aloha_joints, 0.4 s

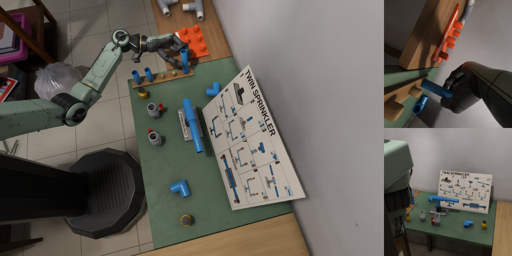R joints -46 29 68 -73 -65 -5, 708 306 91, 56 -79 -26, 81 58 0, 20, tips 20 36 148, 30 77 150, 8 76 150, -13 49 78. Torso joints 582. Base. Camera 595 -270 821, 8 34 -94, 96 -28 -2
[-0.796, 0.511, 1.195, -1.274, -1.131, -0.091, 0.18, 0.020, 0.036, 0.148, 0.030, 0.077, 0.150, 0.008, 0.076, 0.150, -0.013, 0.049, 0.078, 0.582, 0.000, 0.000, 0.000]

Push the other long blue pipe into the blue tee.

[-0.796, 0.511, 1.222, -1.262, -1.140, -0.121, 0.04, 0.022, 0.057, 0.143, 0.030, 0.068, 0.147, 0.007, 0.066, 0.146, -0.013, 0.049, 0.073, 0.582, 0.000, 0.000, 0.000]
